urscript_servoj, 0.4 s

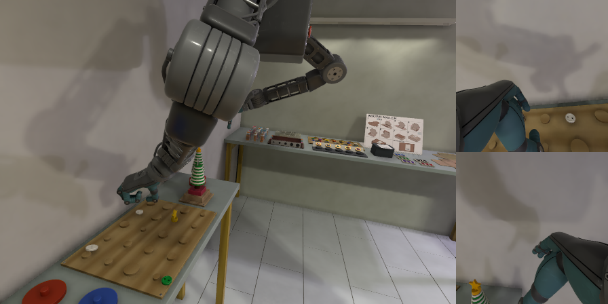R joints -65 22 20 129 93 -20 -32, 259 -304 266, 31 52 -79, 95 -20 24, 96, tips 15 -12 123, 21 106 124, 4 106 125, -13 107 122. L joints -9 54 -54 109 -29 -48 116, 326 244 101, 15 -23 -96, -92 -38 -5, 23, tips 16 -20 107, 16 -73 108, 6 -43 74, -10 -40 66. Torso joints 768. Base. Camera -83 799 479, 24 -92 -30, -96 -27 7
servoj([-1.1375, 0.3819, 0.3499, 2.2589, 1.6190, -0.3501, -0.5611]) # right
rq_move(0) # right
set_thumb([0.015, -0.012, 0.123]) # right
set_index([0.021, 0.106, 0.124]) # right
set_middle([0.004, 0.106, 0.125]) # right
set_ring([-0.013, 0.107, 0.122]) # right
servoj([-0.1573, 0.9413, -0.9475, 1.9038, -0.4987, -0.8426, 2.0221]) # left
rq_move(195) # left
set_thumb([0.016, -0.020, 0.107]) # left
set_index([0.016, -0.073, 0.108]) # left
set_middle([0.006, -0.043, 0.074]) # left
set_ring([-0.010, -0.040, 0.066]) # left
set_torso([0.768])
set_base([0.000, 0.000, 0.0000])

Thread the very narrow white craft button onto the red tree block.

servoj([-1.1351, 0.3813, 0.3485, 2.2559, 1.6201, -0.3502, -0.5639]) # right
servoj([-0.1412, 0.9699, -0.8669, 1.6296, -0.5995, -0.5813, 2.2732]) # left
rq_move(194) # left
set_torso([0.769])
set_base([0.000, 0.000, 0.0002])
